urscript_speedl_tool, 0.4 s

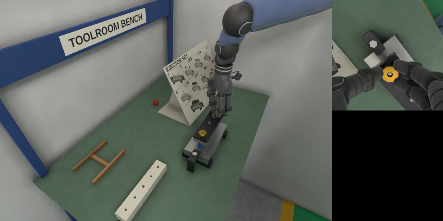R 198 512 632, 1 100 -1, 29 -1 -96, 16, tips 0 -19 176, 15 18 178, -15 21 178. Base. Camera 655, -1 63 78, 100 1 0

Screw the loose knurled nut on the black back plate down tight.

speedl(in_tool([0.006, 0.006, 0.000, -0.01, -0.01, 1.79]), a=5)
rq_move(253)
set_thumb([0.000, 0.000, 0.000])
set_index([0.000, 0.000, 0.000])
set_middle([0.000, 0.000, 0.000])
set_base([0.000, 0.000, 0.000])
